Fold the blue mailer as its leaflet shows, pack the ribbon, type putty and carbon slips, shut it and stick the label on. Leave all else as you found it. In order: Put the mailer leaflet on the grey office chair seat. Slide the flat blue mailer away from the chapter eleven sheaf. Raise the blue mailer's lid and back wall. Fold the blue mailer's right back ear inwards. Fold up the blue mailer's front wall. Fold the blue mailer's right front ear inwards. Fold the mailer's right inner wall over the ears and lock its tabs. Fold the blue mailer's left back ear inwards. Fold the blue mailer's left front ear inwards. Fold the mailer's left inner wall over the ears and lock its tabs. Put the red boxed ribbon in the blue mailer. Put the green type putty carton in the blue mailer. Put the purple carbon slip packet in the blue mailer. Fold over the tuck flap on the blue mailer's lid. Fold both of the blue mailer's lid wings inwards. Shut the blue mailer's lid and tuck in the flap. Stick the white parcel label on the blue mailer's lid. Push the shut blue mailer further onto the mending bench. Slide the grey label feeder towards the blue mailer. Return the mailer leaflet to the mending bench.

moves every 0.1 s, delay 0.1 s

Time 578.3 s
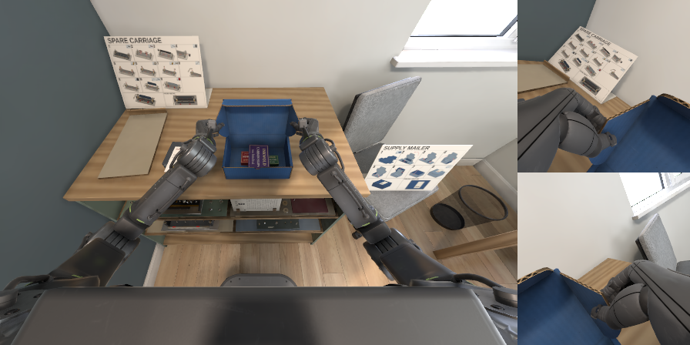C555 R527592365449537578583498555000t514535604i517545605m504545605r489541601l477541592e574614270 L468593364549537579585501447000t514466604i517455605m505455606r489459601l477460592e415610272 E500554

R483510481500514503500e456519484 L517511482500487498500t504464476m500516492e547527486
R487517475499508502500t505537475r501496498 L513518475499492499500e538526472
R491523472499503501500 L510524472498497499500t505464475i499523488m500515492r501504498e531525462
R493531474497500500500e497511470 L508532473496500500500e527523456
R494534479495498499500e492512468 L507535478494502501500e519518461
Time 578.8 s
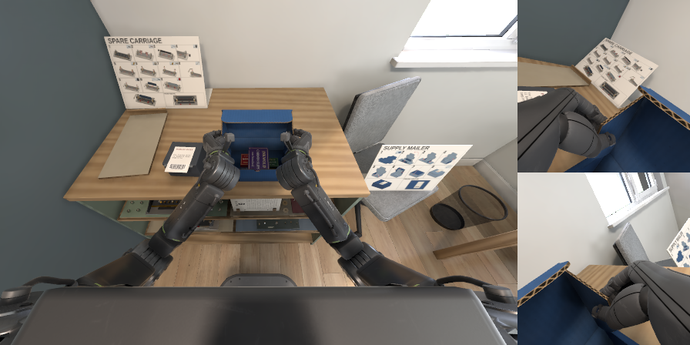C555 R525599356462536585591498541000t513536604i518547605m504547606r489543602l477541592e564621261 L470599355536536586592501461000t513464603i518453606m503453607r489457602l477460592e431621261 E500554

R494527487t506536476m500483491r501493497e491509476 L506528486
R495518495495497500500e493505487
Lt504466477i498525487m501517491
L505507500
Rt505535477m500482490r502492496
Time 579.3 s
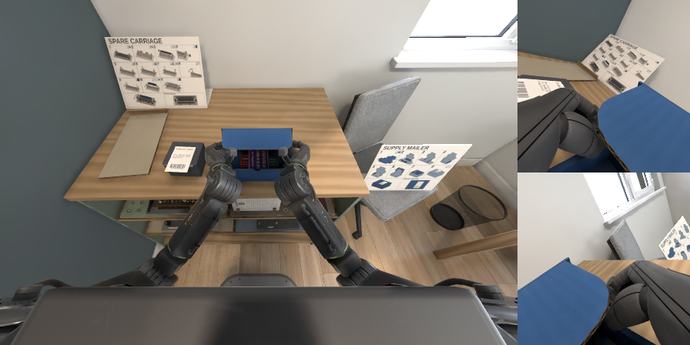C554 R524605353463539584591498541000t514536603i518547606m505547607r489543603l477541592e561623254 L470605352535538585592502461000t514464603i518452606m502453607r489457602l477460592e433623255 E500554

hold
Lt501481491i499514495m502508496r501503499
Lt499500500i500501500m501500500r500500501
Lt500501500i500499500m500499500r500499500l500499500
Lt500501500m499498500r500498499l500498500
